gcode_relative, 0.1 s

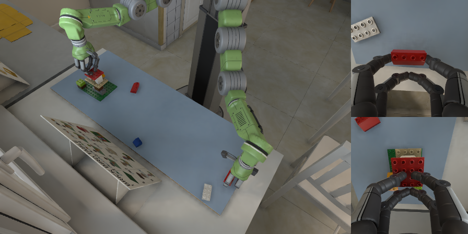R 627 -63 159, -3 2 -100, 92 39 -2, 7, tips 18 -12 146, 18 11 145, -18 6 144, -18 -5 144. L 346 696 57, 0 0 -100, -92 -39 0, 56, tips 18 34 146, 18 -38 146, -18 -6 140, -18 4 139. Base. Camera 768 812 919, -36 -46 -81, -83 55 6

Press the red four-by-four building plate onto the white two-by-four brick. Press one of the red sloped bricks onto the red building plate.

T1 G91 G1 X0.9 Y-0.1 Z4.1 A0.0 B0.0 C0.0 S0.0
T1 M100 (thumb) 0.0 -2.0 1.0
T1 M100 (index) 0.0 2.5 1.5
T1 M100 (middle) 0.0 2.7 1.2
T1 M100 (ring) 0.0 -3.0 1.5
T2 G91 G1 X6.9 Y-18.8 Z2.1 A0.0 B0.0 C-2.6 S41.9
